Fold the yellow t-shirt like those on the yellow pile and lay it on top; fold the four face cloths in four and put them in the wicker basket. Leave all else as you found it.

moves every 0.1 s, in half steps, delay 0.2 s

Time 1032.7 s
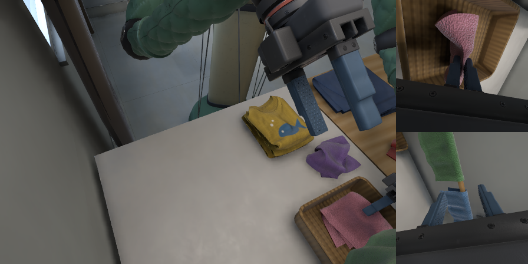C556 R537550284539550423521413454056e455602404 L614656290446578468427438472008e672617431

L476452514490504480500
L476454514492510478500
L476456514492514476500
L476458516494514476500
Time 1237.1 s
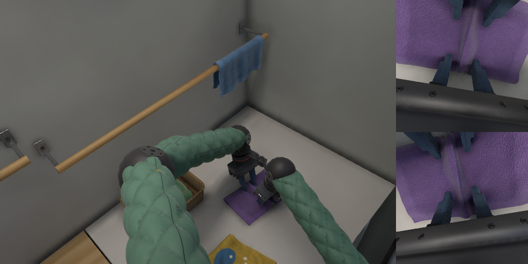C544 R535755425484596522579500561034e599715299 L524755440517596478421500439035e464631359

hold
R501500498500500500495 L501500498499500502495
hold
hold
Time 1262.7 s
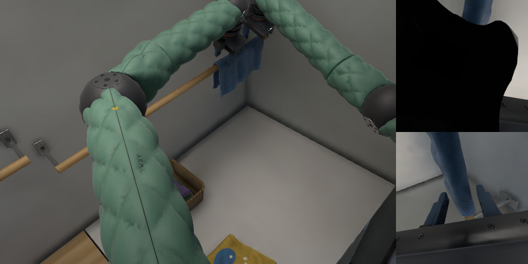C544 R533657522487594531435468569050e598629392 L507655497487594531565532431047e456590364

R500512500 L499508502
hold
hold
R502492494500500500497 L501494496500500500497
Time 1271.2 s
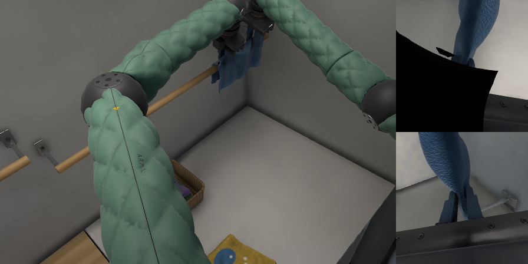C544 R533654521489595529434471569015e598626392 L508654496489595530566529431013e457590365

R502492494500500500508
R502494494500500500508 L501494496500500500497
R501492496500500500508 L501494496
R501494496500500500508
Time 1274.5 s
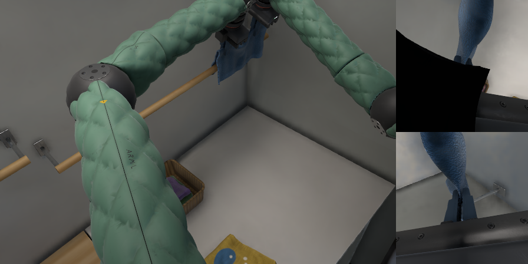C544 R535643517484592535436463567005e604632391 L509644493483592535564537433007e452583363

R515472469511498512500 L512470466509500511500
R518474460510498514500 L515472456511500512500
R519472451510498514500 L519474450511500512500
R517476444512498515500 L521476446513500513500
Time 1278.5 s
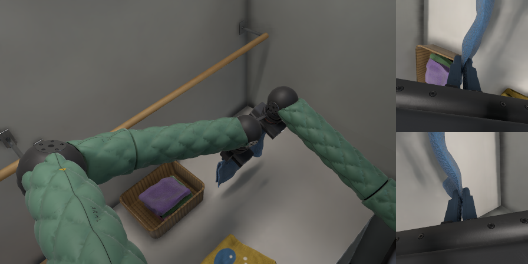C544 R531711460470591528437459566005e624694348 L504711434475591532563541434006e426610345

R503530497497498497500 L502530494498500499500
R505528498 L502528494496500499500
R507524498496500499500 L503522497
R505514498 L503514497499500497500
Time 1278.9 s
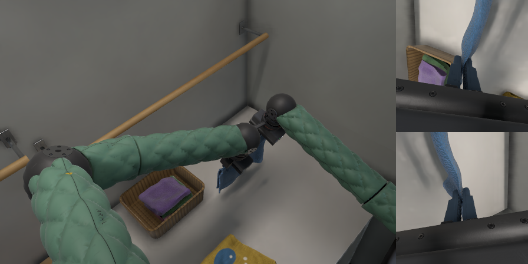C544 R532718460471592526436461567005e624694347 L504719434476592530564539433006e428614345

hold
hold
hold
hold
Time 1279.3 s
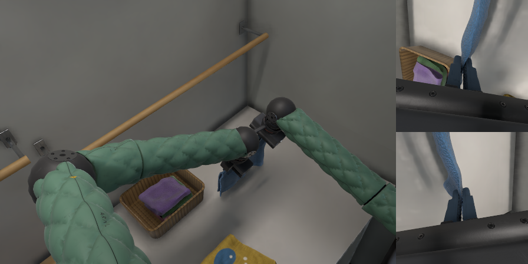C544 R532722460472593524436463567005e624695347 L505723434477593529564537433006e428617345

hold
R504498499 L503496499
hold
R503496499
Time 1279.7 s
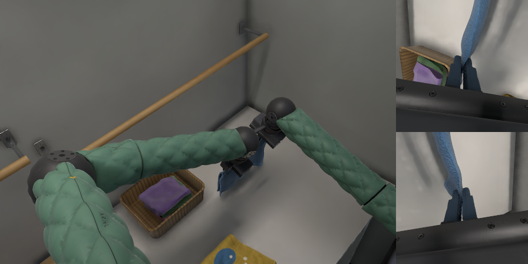C544 R532722460472593524436463567005e624695347 L505723434477593529564537433006e428616345

hold
hold
hold
hold
hold
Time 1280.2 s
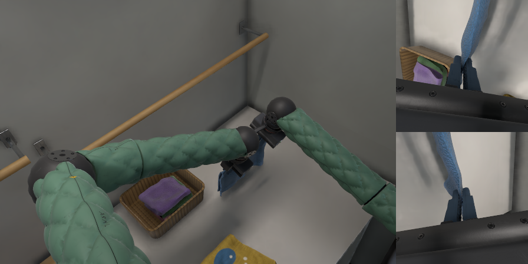C544 R532722460472593524436463567005e624695347 L505722434477593529564537433006e428616345

hold
R503498497 L503498497
R506506496502500501500 L506504496501500503500
R507514492504500501500 L509512492503500503500
R510518489505500504500 L510520489505500504500
R513520487504500506500 L511522487505500504500
R515524486504500506500 L514524484504500506500e524522510
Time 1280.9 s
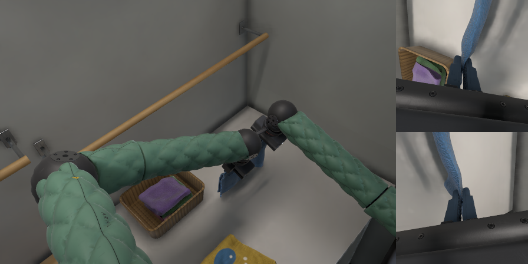C544 R533725459471592526436461567005e625696345 L506724433476592530564539433006e429617345

R516526484505500504500 L517524482506500506500e527520513
R517526482507500504500 L519528481506500506500
R518526479506500506500e510518472 L519526481506500506500
R520526477508500509500e512520466 L520528477508500507500
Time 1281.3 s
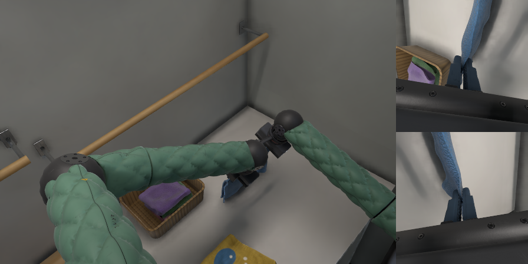C544 R536730456468590529438456565005e629699340 L508730430472590534562544435006e432620346

R521526475509500510500 L521524475509500510500
R524524474511500510500 L524526472509502510500
R526524473511500510500 L526524473511500510500
R527526471511500510500 L524526472511500510500
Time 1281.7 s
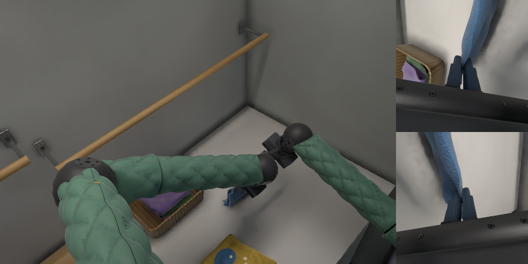C544 R540736452463586534441449563005e634704332 L512736426467586539559551438006e436625347

R525526470511500510500 L527524471511500510500
R527524471511500510500 L527524471511500510500e539528511
R526522473511500510500 L524522472511500510500
R524522472511500510500 L526520473509500510500
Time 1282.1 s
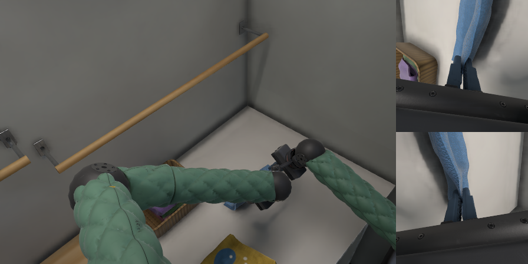C544 R545742446457580541445441558005e641709322 L518742420462580546555560442006e441631348

R524522472509500510500 L523524470509500510500
R524520474509500510500 L524522472509500510500
R522518474509500510500e516508465 L524518474509500510500
R522516474509500510500e514508465 L522516474508500507500
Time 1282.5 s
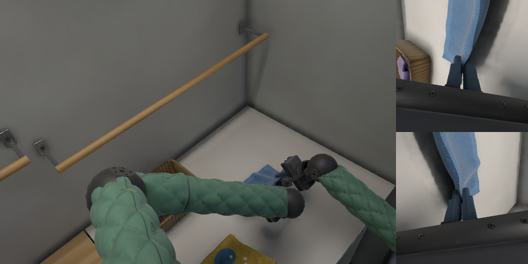C544 R551747441452575546449433554005e648712312 L523747415456574551551567446006e447636350

R519514475508500507500 L520514473508500507500
R518512477508500507500 L518512477506500506500
R518510479508500507500 L518510479506500506500
R517508481506500506500 L515508480506500506500e528514505
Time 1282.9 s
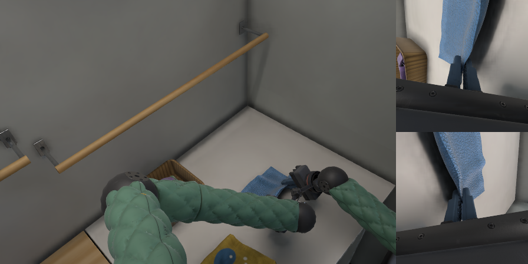C544 R556751436447568551453427550005e654714302 L528751410452568556547573450006e454642350

R512504483506500506500 L515506482505500504500
R506502487 L508502490503500503500
hold
hold
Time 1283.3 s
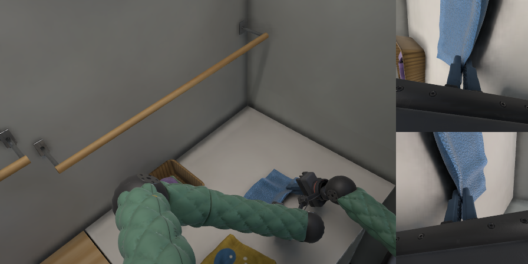C544 R559753433445564553456423547005e658714298 L531753407450565558545576453006e458644351

hold
hold
hold
R496496499 L497496497
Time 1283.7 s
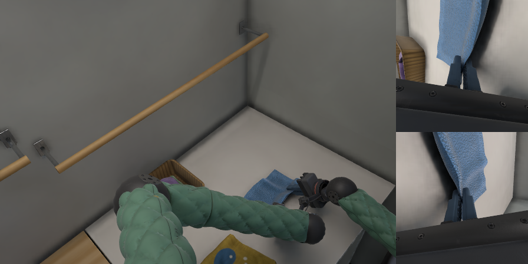C544 R559753433445564553456423547005e658714297 L531753407450564558544576453006e459645351

hold
L496498499
hold
hold
hold
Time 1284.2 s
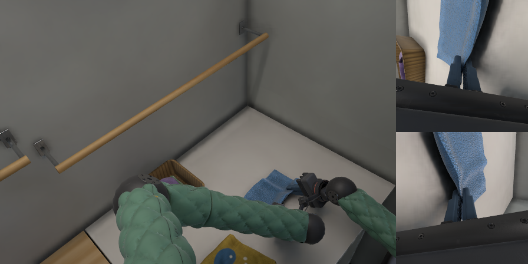C544 R559753433445564553456423547005e658714297 L531753407450564558544577453006e458645351

R496494499500500500510 L498494499501500498506
R496492501500500500519 L496492501501500498518
R493488502 L493488502
R492486504 L492486504
hold
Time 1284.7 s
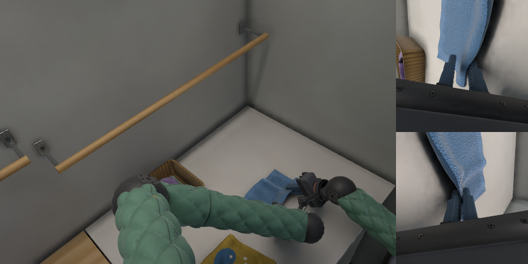C544 R558752433445564553456423547015e658714297 L530752407450565558545576453024e458644351

R498494499 L498494499
R503494491 L505494491
R509488486 L509488486
R515484480 L515484482
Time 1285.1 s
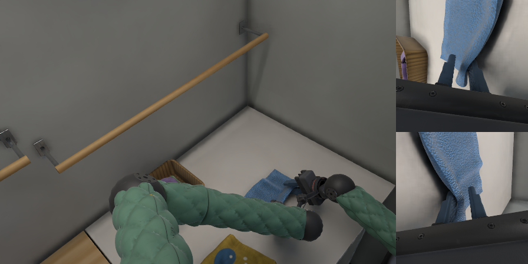C544 R557751434445564553456423547024e658714298 L530751408450565558544576453024e457643351

R518482479e511500491 L516482478
R518480477e511500491 L518482477
R518482477e511498491 L518482477
R517482481 L515484480
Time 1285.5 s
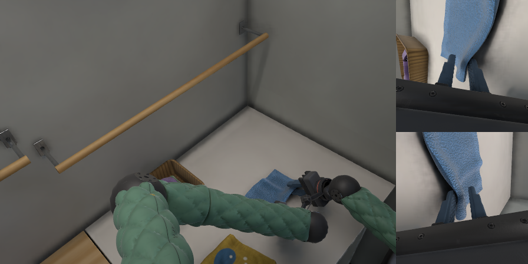C544 R561748430445564553456423547024e661714294 L533748404450565558545576453024e457643351

R511488485 L512488483
R506492489 L508492490
hold
R499496497
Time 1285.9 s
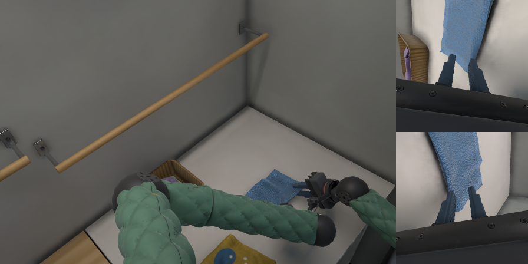C544 R564745427445564553456423547024e664713292 L536746401450565558545576453024e458643352

hold
hold
R499492496498504499500 L494492504498506499500e498486506
R501486496494510498503 L490486511494510498503e487472508
R502482494492512497500 L486482516492514497500
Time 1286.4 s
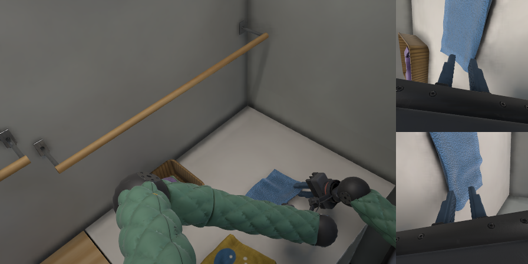C544 R564745427445564553456423547024e664713291 L537746401450565558544576453024e458642352

R500482494490514499505 L483482518491516495503
R502482494488516498500 L483482519489518494500
R500482494488518498500 L484482522489518494500
R502480494488520498500 L483480524489520494500
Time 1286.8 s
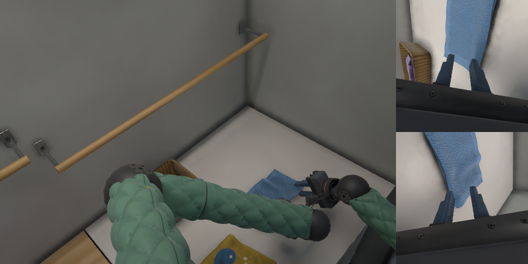C544 R565742426450568554460427556029e658715289 L534743404458569559541572444029e452635353

R502482494488520498504e449510500 L483482524489522494504
R500482494488520498500e447510501 L483482524489524494500
R498484493486520497500 L483484524487524494500
R498484493486522497500 L485482526487524494500
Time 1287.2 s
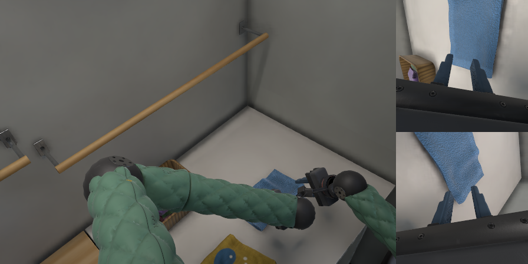C544 R565739425459574554468433567033e650718287 L531739410470575558534566433033e445627352

R498484493484524497504 L485484526485526493505e477456500
R499484491484524497500 L487486527485526493500
R496484492484524499503 L487486527485526493500
R498488493484526499500 L489488526484528492500
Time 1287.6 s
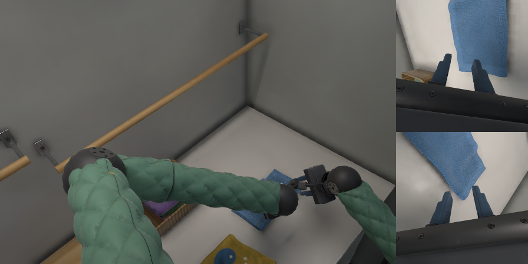C544 R565736424468580551478441578037e640719287 L527737416484582555524557422038e439618351

R496488492484526497503 L492488525484530492505
R497490490482526496500 L495490521484530492500
R497492490482526498500e437498519 L495490521485528493500
R494492492482526498500 L497492520485528493500e504474508
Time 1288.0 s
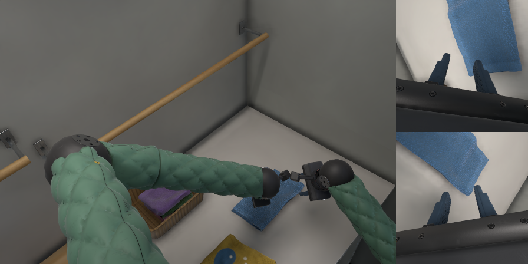C544 R564735423477585547491450586043e633720287 L526735421496587548512549413043e436612351

R494494492484526497505 L500492519484528492505e501492503
R496494492484526497500 L503496516484528492500e499508497
R494496492484526499500 L506494515484530492500e503514499
R494498492484526503500 L509498510485530495500e518508510
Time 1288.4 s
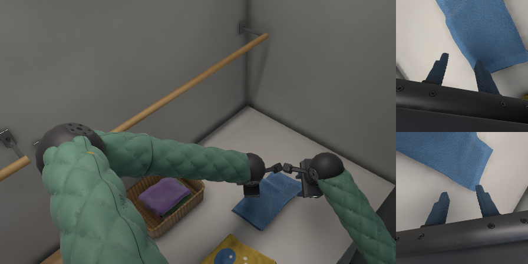C544 R563734421488592538509462592048e618719289 L525734426512593536493537407048e434606351

R491500490487526508504 L513498511484530497504e530504519
R488502492488526511500 L517498512483530501500
R483502494490526511500 L516500514483528501500
R479506495491526514500 L519504513485528501500
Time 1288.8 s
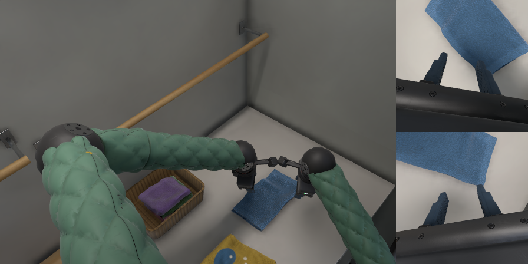C544 R561734420491595531525472593052e611719290 L526734428521595523477528407052e436605352

R475508494491524514504e468494512 L517508512485528501504
R474510495492524512500e492496523 L515510511485528501500
R475510498492524510500e503496528 L514508513485526501500
R477512499490524511500e492494525 L516512510485526501500
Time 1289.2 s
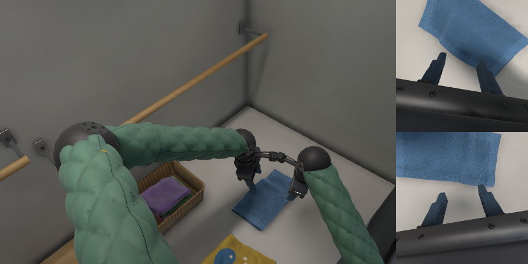C544 R557735419488596526544482588056e602718289 L529735432523597508458517411056e441609355

R479512499492522512503e492494523 L516512508487524502503
R480514502492520512500e504494527 L511516506487524502500
R484516503492520510500e513496530 L507514504489522502500
R488518504493518508500e502494524 L506516502489520501500
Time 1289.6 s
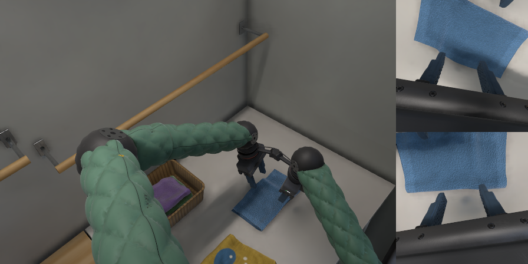C544 R551739419484596522561492579059e602717292 L532739435522597491441506420059e451618358

R490520503496514507500 L506520500491518501500
R492530504496508505500 L505528498
R494540504 L505540491497504501500
R494546504 L508548490e542546502
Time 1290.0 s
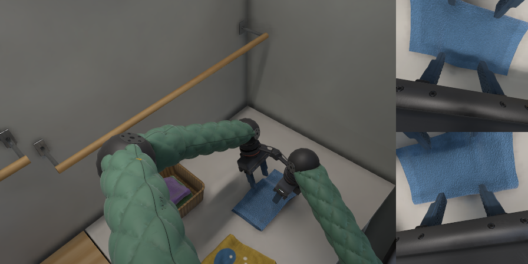C544 R548742420481596519569499572059e602717293 L533742435520596482431501428059e456622359

R497544503 L507546492
R499532502 L506534494
R500516500 L503516497
R501504498502500501500 L501504498
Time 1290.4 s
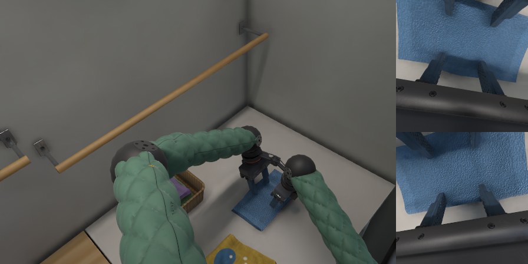C544 R547753421481596519570500571059e602717293 L534753434520596480430500429059e462630359

R501504498 L499504497
R501502498 L501504498
R501502498 L501502498
L501502498
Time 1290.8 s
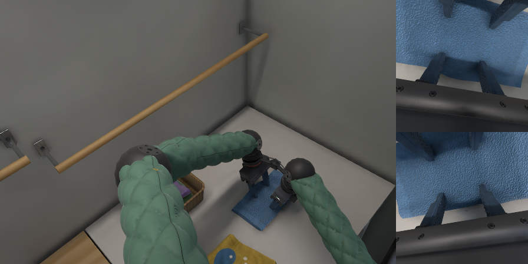C544 R547755422480596519570500571059e602717293 L534755434520596480430500429059e462631359

hold
hold
hold
R501500498500500500496 L501500498500500500496
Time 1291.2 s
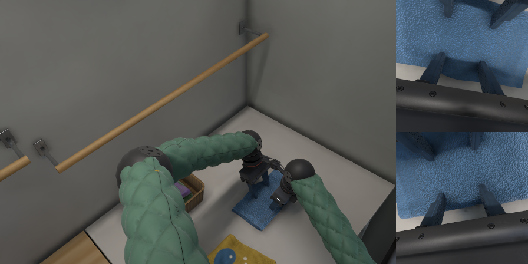C544 R547755422480596519570500571059e602717293 L534755434520596480430500429059e463631359

hold
hold
hold
hold
hold
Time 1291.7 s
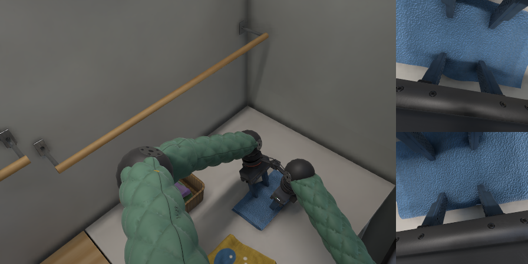C544 R547755422480596519570500571055e602717293 L534755434520596480430500429055e463631359

R501498498500500500495 L499500496502500501495
hold
hold
hold
R501498498500500500494 L501500498500500500495
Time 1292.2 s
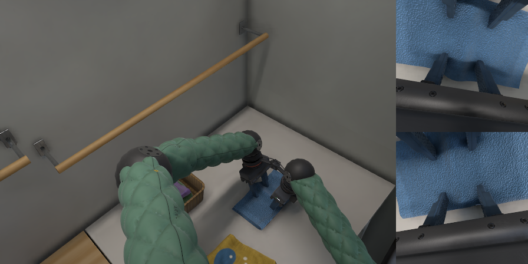C544 R547755422480596519570500571050e602717293 L534755434520596481430500429050e462631359

hold
hold
hold
R501500498500500500496 L501500496499500502495
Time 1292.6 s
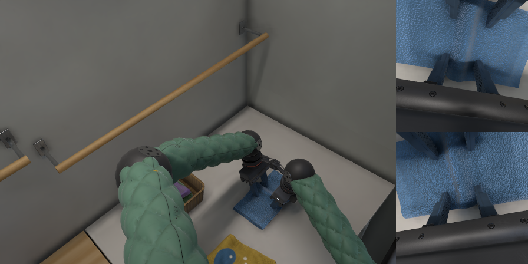C544 R547755422480596519570500571044e602717293 L534755434520596481430500429045e462631359

hold
hold
hold
hold
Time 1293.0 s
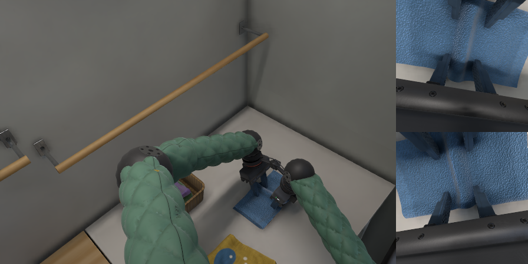C544 R547755421480596519570500571040e602717293 L534755434519596480430500429040e463631359

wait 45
R503498499500500500494 L501502496500500500495
hold
L501500496
R501500498
R501500498500500500495 L501500498500500500494
hold
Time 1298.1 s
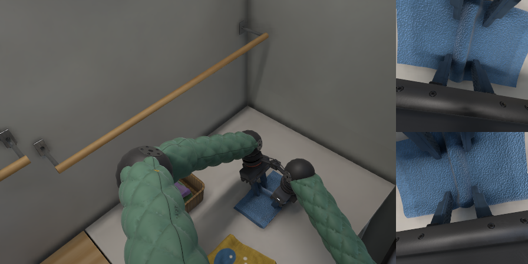C544 R547755422480596519570500571034e602717293 L534755434519596480430500429035e463631359

hold
hold
R501498498500500500495 L501500496500500500495
hold
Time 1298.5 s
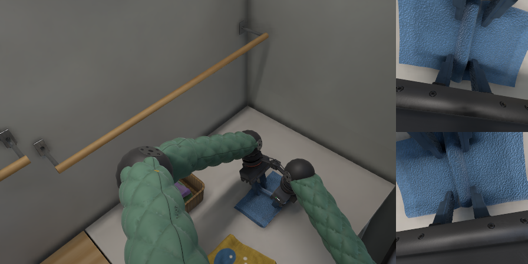C544 R547755422480596519570500571030e602717293 L534755434520596480430500429029e463631359

hold
hold
R501500498500500500495 L499500496500500500495
hold
hold
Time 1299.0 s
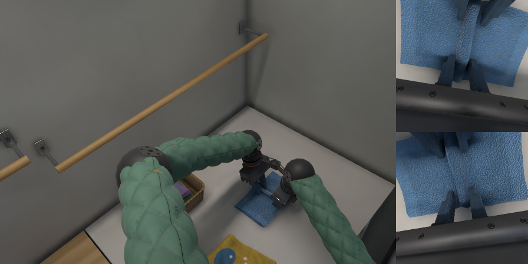C544 R547755422480596519570500571020e602717293 L534755434520596480430500429021e463631359

hold
R503498499500500500494 L501502496500500500494
hold
hold
R501500498
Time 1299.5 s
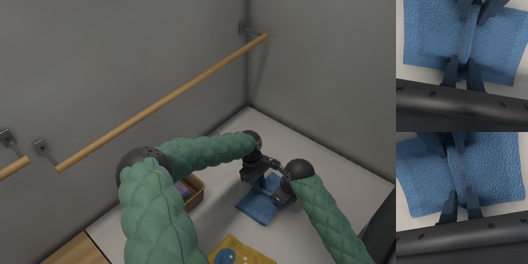C544 R547755422480596519570500571016e602717293 L534755434520596480430500429016e462631359

R501500498500500500492 L499500497499500502492
R501500498500500500492 L499500497499500502492
R503500497500500500494 L499502497502500501494
R503500497500498500494 L499502496502500501494
R501500498500498500494 L499502496500500500494
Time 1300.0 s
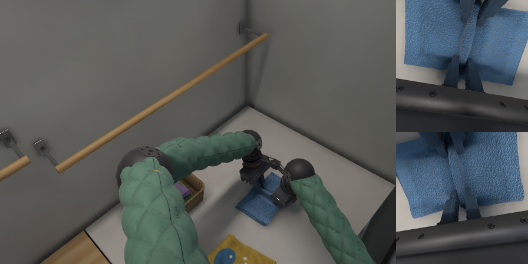C544 R547755422480596519570500571013e602717293 L534755434520596480430500429012e463631359

R501500498500500500494 L499502497
R503500497498500499494
R503502497498500499495
hold
